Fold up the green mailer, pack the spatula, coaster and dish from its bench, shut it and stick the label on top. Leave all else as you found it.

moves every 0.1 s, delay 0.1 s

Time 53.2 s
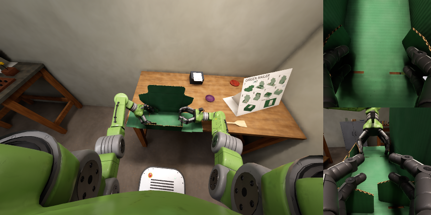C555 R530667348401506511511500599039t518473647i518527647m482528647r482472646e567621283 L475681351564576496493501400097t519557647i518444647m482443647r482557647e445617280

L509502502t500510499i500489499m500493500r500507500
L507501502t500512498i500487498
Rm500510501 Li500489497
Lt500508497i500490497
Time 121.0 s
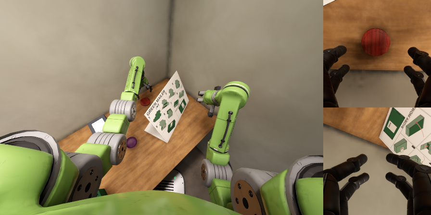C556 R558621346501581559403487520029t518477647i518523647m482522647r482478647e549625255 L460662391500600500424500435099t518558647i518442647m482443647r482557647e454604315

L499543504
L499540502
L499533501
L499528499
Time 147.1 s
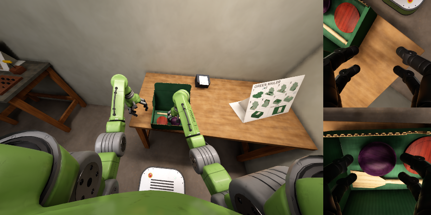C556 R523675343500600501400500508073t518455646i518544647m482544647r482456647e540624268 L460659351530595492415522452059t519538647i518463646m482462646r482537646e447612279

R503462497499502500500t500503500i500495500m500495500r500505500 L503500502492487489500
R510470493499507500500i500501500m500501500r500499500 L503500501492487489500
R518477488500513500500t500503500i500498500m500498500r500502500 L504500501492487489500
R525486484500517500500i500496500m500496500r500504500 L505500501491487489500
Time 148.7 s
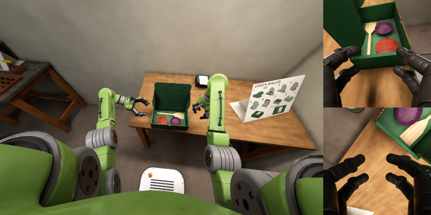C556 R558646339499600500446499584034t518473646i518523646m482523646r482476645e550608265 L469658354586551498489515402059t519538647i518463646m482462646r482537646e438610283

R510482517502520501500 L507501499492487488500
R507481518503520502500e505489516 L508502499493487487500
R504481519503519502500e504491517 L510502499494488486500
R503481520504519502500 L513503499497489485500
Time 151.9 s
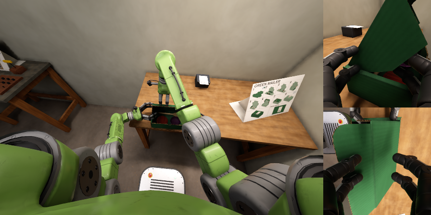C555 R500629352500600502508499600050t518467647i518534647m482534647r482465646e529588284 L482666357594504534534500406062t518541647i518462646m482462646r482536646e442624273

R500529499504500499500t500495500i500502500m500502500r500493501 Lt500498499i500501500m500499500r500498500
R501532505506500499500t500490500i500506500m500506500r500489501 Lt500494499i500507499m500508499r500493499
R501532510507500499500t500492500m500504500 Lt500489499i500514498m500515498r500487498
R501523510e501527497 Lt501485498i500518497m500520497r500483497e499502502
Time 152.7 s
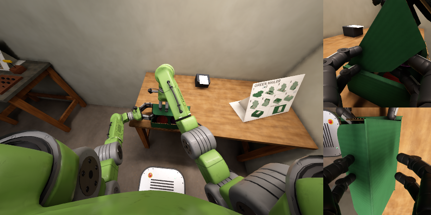C555 R500641353500600509508491599065t518457646i518538646m482538646r482454647e530601281 L482665357593504536536501407054t518538646i518468646m482463647r482530645e442623273

Lt500499500i500499501m500504500r500501501
Ri500498500 Lt500499500i500498501m500502500r500501501
Rt500503500r500505499 Lt500500499i500497501
Rt500501500i500501500m500501500r500502499 Lt500501500m500501500r500501500
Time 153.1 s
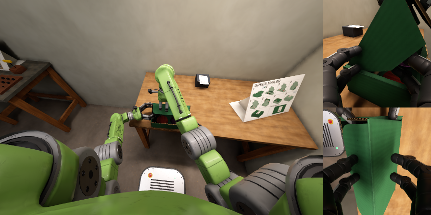C555 R500641353500600509508491599052t518462646i518530646m482530646r482460647e530601281 L482665357594504535535500406056t518539647i518467646m482463647r482534646e442623273

Ri500503500m500502500 Li500498500
Rt500499500i500504500m500504500r500499500
R501504503t500498501i500505501m500504501r500498501 L500511498499506499500i500498500m500499500
R501504502t500498501m500504501r500498501 L497511498498513499500t500499500i500498500r500501500
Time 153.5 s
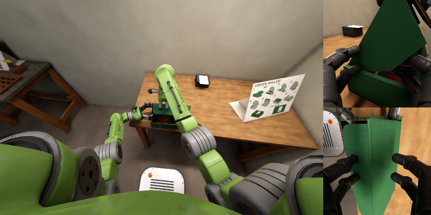C555 R500641353500600510508490599054t518462646i518532646m482532646r482460646e530601280 L482665357594504535535500406060t518541647i518465647m482464647r482536646e442623273

R501504501t500498501i500503500m500503500r500498500 L495510499496518500500t500498500i500497500m500499500r500503500
R500504501i500502500m500503500 L493510500496521500500t500498500i500497500m500498500r500504500
Ri500502500r500499500 L493509500495522500500m500498501
R501504502t500499500r500499500 L494509500494522500500i500498500m500497501r500503500
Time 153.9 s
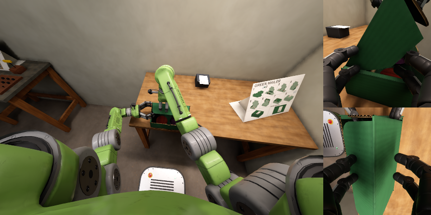C555 R500641352500600510508490599060t518460646i518536646m482536646r482457646e530602280 L480665358599503513513499401065t518543647i518462647m482462646r482539647e437621286

R501508500 L495509499494520501500t500496500
R501513497i500501500m500501500 L496509499493518502500t500498500i500502500m500501501r500498500
R501517494499500500500 L497508498493516502500t500494499i500508499m500507499r500491499
R500520491498500500500 L499507496493512502500t500491499i500514498m500512498r500486498
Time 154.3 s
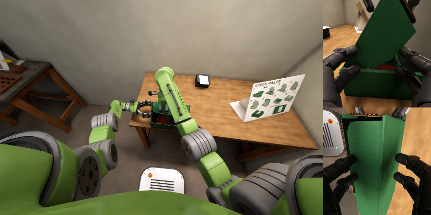C555 R500644351501600510508490599063t518459646i518537647m482537646r482456646e531603279 L477665358599503489489497401065t518543647i518462647m482463647r482540647e433616305

R500522490i500501500e501505495 Li500508499m500508499r500491499e500504507
R500522488504500499500t500501500i500500499 Lt500502501i500492501m500496501r500507501
R500521486511500499500t500503500i500498500m500498500r500502500 Lm500494500
R500521486516500499500t500504500i500496500m500496500r500504500 Lm500493501
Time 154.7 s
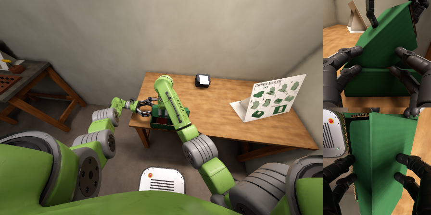C556 R500652346501599511508489599065t518458646i518538646m482538646r482455646e532606273 L477664357598502482483496402055t518537647i518466646m482464646r482534646e432615310

R501521488518500499500t500505500i500493500m500494499r500506500 Lt500502500m500494501
R501521490518500498500t500506500i500491499m500492499r500507500 Li500499500m500496501
R501519492517500498500
R502513495512500499500t500504500i500493500m500494500r500504500
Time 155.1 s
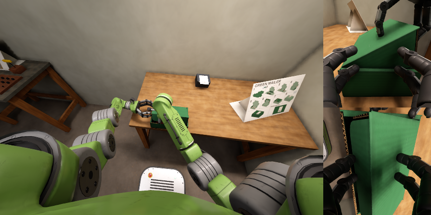C555 R499659342503593535508464593063t518459646i518539646m482538646r482457647e537618258 L477664357598503482482496402064t518540647i518460647m482461647r482540647e432615311

Rt500503500i500496500m500496500r500502500 Lm500495500
Rt500501500i500497500m500497500r500501500
Ri500498500m500498500r500499500
R502502501t500501500m500499500
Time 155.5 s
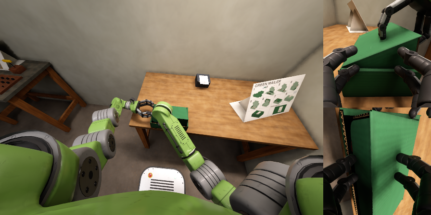C555 R499661341503591542507457590063t518459647i518539646m482538647r482457647e540621252 L477664357598502482482496402064t518540647i518460647m482461646r482540647e432615311

Rt500501500i500498500
Lm500494501
Rt500502500i500497500m500497500r500502500
R501502501499501500500t500503500i500496500m500496500
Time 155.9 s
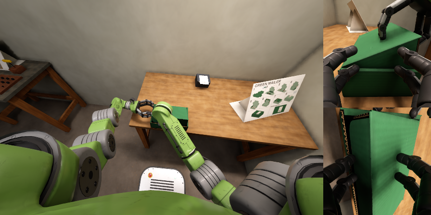C555 R499661341503591542507458590065t518458647i518539647m482539647r482456647e540621253 L477664357598503482482496402064t518540647i518460647m482461646r482540647e432615311

R499504498495503500500t500501500i500499500m500499500r500501500
R497507495490505501500t500499500i500501500m500501500r500499500
R497508494486504501500
R498507495484502502500m500499500
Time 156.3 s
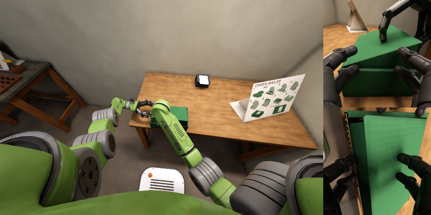C555 R498663339504594534512466593067t518458647i518541647m482541647r482456647e538620255 L477664358598503482482496402064t518540647i518460647m482461647r482540647e432615311

R499506497483500503500t500499500i500499500m500499500r500499500
R500507498483500503500t500498500i500501500m500500499r500498500 Lm500493501
R501508501484500502500t500498500m500499500r500499500
R502508504485500502500m500499500r500501500e492496527 L502507495m500492500
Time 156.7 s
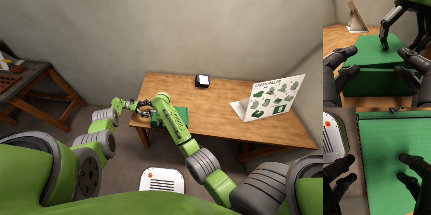C555 R498666337502599512513488598071t518456647i518543647m482543646r482454647e535615263 L477664357598503482482496402064t518540647i518460647m482461647r482540647e432615311

R502507504490500502500r500501500 L502504496496500505500e503504490
R501505503 L502498496497499509500
R501503501499500500500m500501500 L501493494499499511500
L499488494500498511500m500493500
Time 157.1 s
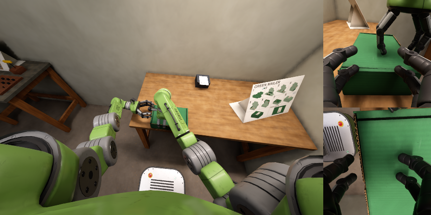C556 R498669338500600500513500599070t518455647i518541646m482540646r482455647e533615269 L477666356598509483484494401064t518540647i518460647m482459647r482540647e433618305

R501505498 L492480493503497512500
R501506498m500503501 L485476490505496515500m500504500
Ri500503501 L478474487506495517500m500506500
R501506498m500504501 L477477486505496516500
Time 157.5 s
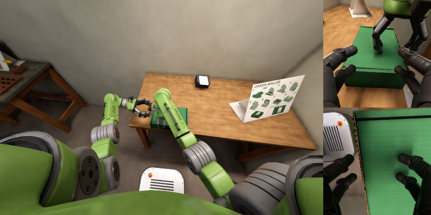C556 R498669338500600501513499599070t518455647i518542646m482541646r482455647e533615269 L473658353595529490490497401064t518540647i518460647m482455647r482540647e435618291

Ri500503501e500506501 L484486491503498510500
L494495497
Rm500503501
Le500490502
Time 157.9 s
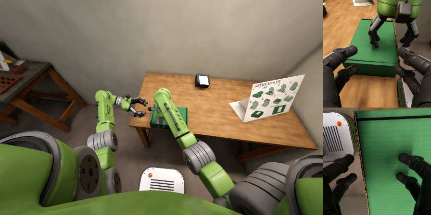C555 R498669338500600501513499599071t518455647i518542646m482542646r482455647e533615269 L467653351591541494494500400064t518540647i518460647m482459647r482540647e436616283

Ri500503501m500504501e500502502 L501500500500500500500e499491502
hold
Ri500504501m500505501
R501503499t500502500i500502501m500503501r500502500 L500500500501501501500
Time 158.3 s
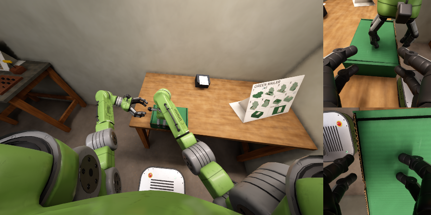C555 R498669338500600501513499599071t518455647i518542646m482541647r482455647e533616269 L467653351591541494494500400064t518540647i518460647m482459647r482540647e436614283

R503489500499500500500t500504500i500495500m500496500r500506500 L499501501504506504500
R507474504501500500500t500508500i500487499m500488499r500512500 L498501502508511508500
R518472515508499499500t500514498i500477496m500476496r500521497 L497500502510514510500
R531484523514499498500t500516497i500477495m500477495r500522496 L497499501511514510500
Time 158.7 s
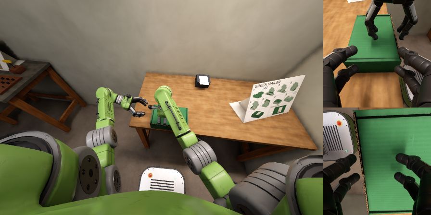C556 R500663339500600503513497599058t518461647i518535646m482535646r482463647e533614268 L466654351587548488483506402064t518540647i518460647m482459647r482540647e436613284

R539495528517500498500t500498500i500508501m500508501r500495500 L497499500511514510500
R541498530519500498500t500496502i500512503m500512503r500491502 L498500501510514510500
R540500531520499498500t500492502i500515503m500515503r500487503 L498500502510515511500
R540501531520499497500t500499500i500503500m500504500r500497500 L497501502510515511500
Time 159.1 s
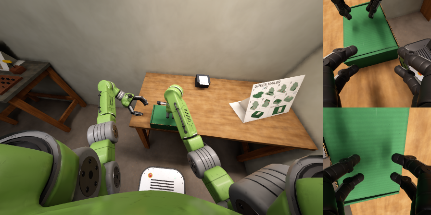C556 R515660352503596526512473596052t518465647i518533647m482533647r482467646e538619266 L464654352576561480463516409064t518540647i518460647m482459647r482540647e437610289

R540500532520499497500r500499500 L497500502511514510500e506492506
R540500532520500497500t500503500i500497500m500498500r500503500 L497500501511514510500
R540500531520500498500t500504499i500494499m500494499r500506499 L498500501510514510500e507490503
R541500531521499498500t500502500i500498500m500498500r500502500 L497500501510514510500
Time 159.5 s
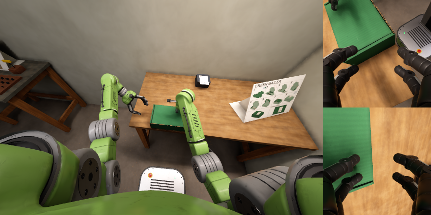C556 R531660366505586550510449586052t518466646i518534646m482534646r482466647e542625261 L462655352561575476442522422064t518540647i518460647m482459647r482540647e439607291

R540500531521499497500t500503500i500496500m500496500r500504500 L497500501510514510500e508493501
R540500532521500497500t500509499i500488498m500487498r500513498 L497501501511515511500
R540500532520500497500t500503500i500498500m500497500r500503500 L498501501511514511500e509496497
R540501531520499497500t500507499i500491498m500490498r500509498 L498500501510514510500
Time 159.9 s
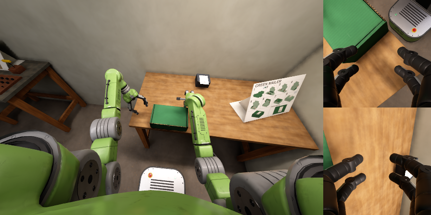C556 R545659378506572570508430571042t518470646i518528646m482529646r482472646e546631259 L461655353547585476426523437064t518540647i518460647m482459647r482540647e442604291

R540501532521499497500t500500501i500502501m500503501r500497501e505506501 L497500500510514510500e508497494
R539501532521499498500t500501501i500500501m500500501r500500501 L497500500510515510500
R539501532520500498500t500500501i500500501m500499501r500501501 L497501500510514510500
R539501532520500498500t500506498i500492498m500491498r500509498 L497502500510514510500
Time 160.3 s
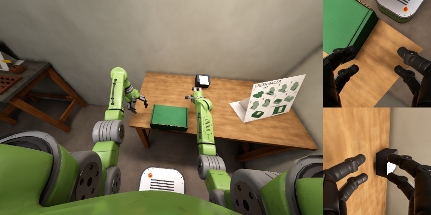C556 R563660394507547588505412547035t518474647i518525646m482525646r482475646e549634261 L459656354528594482411518459064t518540647i518460647m482459647r482540647e446604289

R537501531520499497500t500501500i500499500m500499500r500501500 L497501501510513510500
R536501528518499497500t500507498i500491498m500491498r500509498 L497501500510513509500
R527500518513501498500t500498501i500503501m500503501r500497501 L497501500510513509500
R513498507t500499501m500503501r500497501 L497502500509513509500
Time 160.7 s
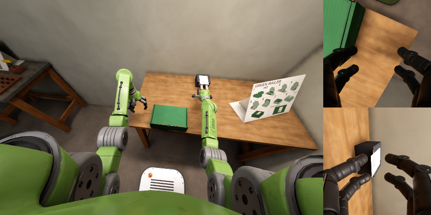C556 R577660407507524597502403524024t518479645i518519645m482518645r482482645e554636270 L457657355512599493403510479064t518540647i518460647m482459647r482540647e449609284

R502499500 L498501499507510507500
Ri500502501
hold
hold
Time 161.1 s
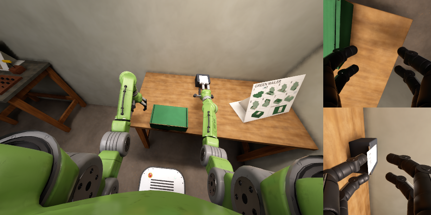C556 R579659408508521597501402521030t518477647i518523646m482523646r482478646e555637272 L456657355504600500400504491064t518540647i518460647m482459647r482540647e450614281

hold
hold
B501500499
B509500496
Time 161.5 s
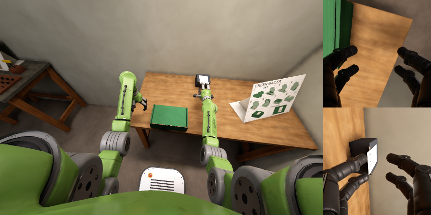C556 R579660408508521597501402521030t518477647i518523646m482523646r482477646e555636272 L456657355504600500401504491064t518540647i518460647m482459647r482540647e450614281

B522499491
B532498487
B535497485
B529498488
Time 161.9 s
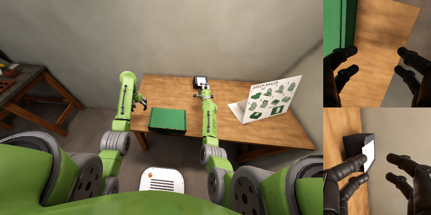C555 R579659409508521597501402521030t518477647i518523646m482523646r482477646e555637273 L456657356504600500401504490064t518540647i518460647m482459647r482540647e450614281

B517499493
hold
hold
hold
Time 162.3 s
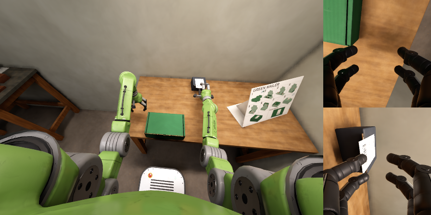C556 R579660406508521597502402521030t518477647i518523646m482523646r482477646e555636269 L456657353504600499401503490064t518540647i518460647m482459647r482540647e450614277

hold
hold
hold
hold
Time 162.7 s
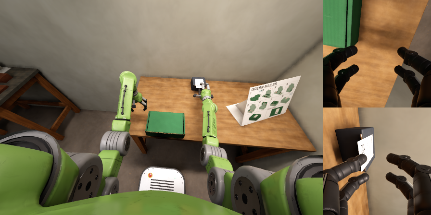C556 R579660408508521597501402521030t518477647i518523646m482523646r482477646e556636273 L456657356504600500401504490064t518540647i518460647m482459647r482540647e450614281

hold
hold
hold
R500514502
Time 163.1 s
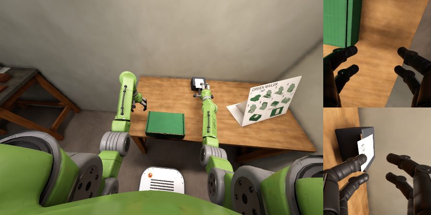C556 R579659408508521597501402521030t518477647i518523646m482523646r482477646e555637272 L456657355504600500401504490064t518540647i518460647m482459647r482540647e450614281

R501528507
R502531511
R503522513
R502511514
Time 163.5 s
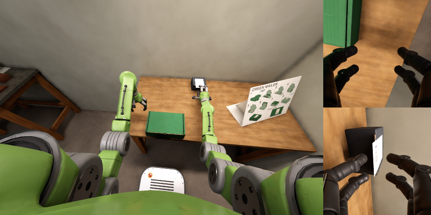C556 R580669411508521597502402521030t518477647i518523647m482523646r482477646e556638276 L456657355504600500401504490064t518540647i518460647m482459647r482540647e450614281

R502504515
R501500516
R501500516
R501500511
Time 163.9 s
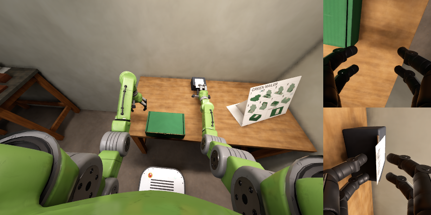C556 R580671418508521597502402521030t518477647i518523647m482523646r482477646e558634284 L456657355504600500401504490064t518540647i518460647m482459647r482540647e450614281

hold
hold
Rt500503500i500497500m500498500r500502500
Rt500505500i500495500m500496500r500504500
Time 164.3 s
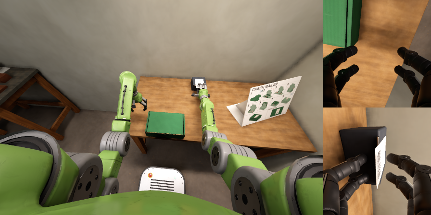C556 R581672420508521597501402521030t518477647i518523647m482523646r482477646e559631288 L456657355504600500401504490064t518540647i518460647m482459647r482540647e450614280

Rt500505500m500496500
Rt500505500i500495500m500496500r500504500
Rt500505500i500495500m500496500r500504500
Rt500505500i500495500m500496500r500504500
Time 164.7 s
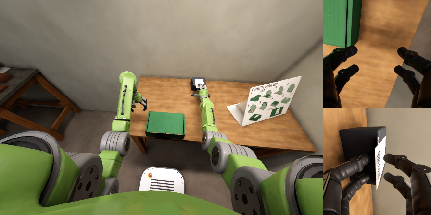C556 R581672420508521597501402521018t518483647i518518647m482518646r482482646e559631288 L456657355504600500401504490064t518540647i518460647m482459647r482540647e450614280

Rt500505500i500495500m500496500r500504500
Rt500505500i500495500m500496500r500504500
Rt500505500i500495500m500496500r500504500
Rt500505500i500495500m500495500r500504500
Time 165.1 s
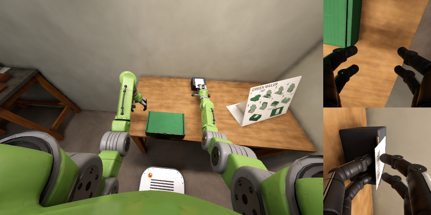C556 R581672420508521597501402521006t518490647i518512647m482514646r482486646e559631288 L456657355504600500401504490064t518540647i518460647m482459647r482540647e450614280

Rt500505500i500495500m500495500r500504500
Rt500504500i500495500m500495500r500504500
Ri500499500m500495500r500504500
Ri500500499m500495500r500505500
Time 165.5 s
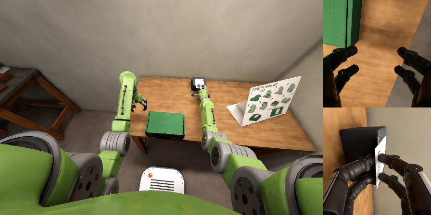C556 R581672420508521597501402521000t518494647i518508648m482509647r482491646e559631288 L456657355504600500401504490064t518540647i518460647m482459647r482540647e450614281

R499497499t500502499m500500499r500505500
R499493499t500505498i500492497m500495498r500503498
R499487499i500491497m500494497r500503498
R499481498
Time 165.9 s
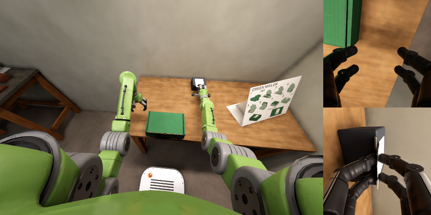C556 R580670420508521597501402521000t518494647i518508647m482508647r482494646e559631288 L456657355504600500401504490064t518540647i518460647m482459647r482540647e450614280

R499477496i500493498m500495498
R499475494e498507490 Le500499502
R499472493e498508490
R500471494
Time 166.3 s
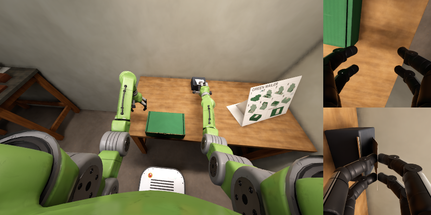C556 R580661419508521597501402521000t518495647i518507647m482507646r482493646e558632284 L456656355504600500401504490064t518540647i518460647m482459647r482540647e450613281

R500472495501500501500
R500483496
hold
R499498499
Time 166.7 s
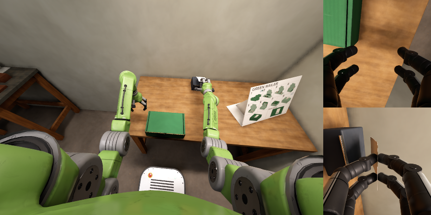C556 R580652417508521597502402521000t518495647i518507647m482507646r482493646e557634281 L456656355504600500401504490064t518540647i518460647m482459647r482540647e450613281

hold
hold
R483498486499500500500e492501486 L503499503499494500500t500497500i500503500m500503500r500498500
R467496472498500500500e485507471 L507498507499487499500t500496499i500506499m500506499r500494499
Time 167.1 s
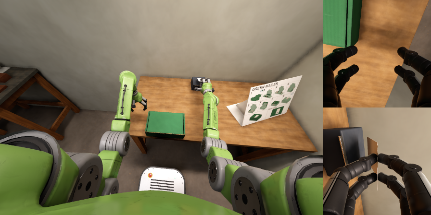C556 R580652417508521598502402521000t518495647i518507647m482507646r482493646e557634281 L456657355504600499401504490064t518540647i518460647m482459647r482540647e450613280

R458495464498500500500 L509497509499484499500t500486497i500521496m500520496r500479496
R458495464498500500500 L509498509499484499500t500496500i500503500m500503500r500496500
R458496465498500500500 L509498510499484499500t500497500i500503500m500504500r500497500
R459496466498500500500 L509498510499484499500t500494500i500507500m500508500r500493500
